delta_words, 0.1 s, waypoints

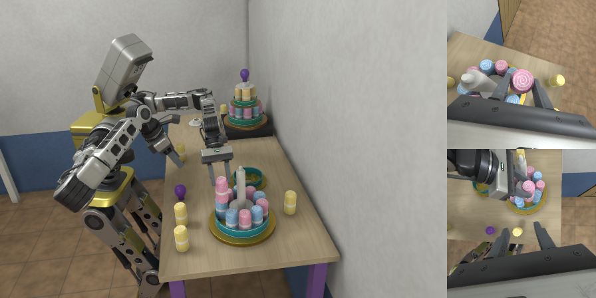R -181 584 994, 45 88 17, 35 0 -94, 51. L -39 688 1008, 14 77 -63, -98 0 -21, 44. Base. Camera 1707, -2 48 87, 100 5 0

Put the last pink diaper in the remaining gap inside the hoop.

R right 1 open 1 L down 3 tipaway 0 close 3 B500500500
